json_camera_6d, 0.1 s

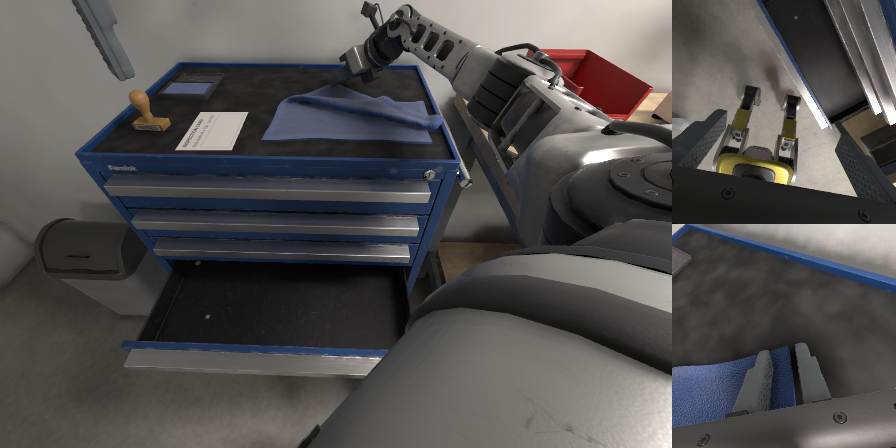R 7 -357 707, -62 7 78, 67 -46 58, 25. L -185 -76 153, 0 67 74, 73 -50 46, 110. Camera 1259, 0 -67 -74
{"right": {"position": [0.007, -0.357, 0.707], "rotation": [-0.400, -0.885, -0.240, 0.674, -0.461, 0.577], "gripper": 0.025}, "left": {"position": [-0.185, -0.076, 0.153], "rotation": [-0.683, -0.540, 0.492, 0.731, -0.505, 0.460], "gripper": 0.110}}

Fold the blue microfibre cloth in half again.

{"right": {"position": [0.001, -0.351, 0.706], "rotation": [-0.404, -0.884, -0.234, 0.668, -0.460, 0.585], "gripper": 0.014}, "left": {"position": [-0.185, -0.076, 0.153], "rotation": [-0.683, -0.540, 0.493, 0.731, -0.505, 0.460], "gripper": 0.110}}
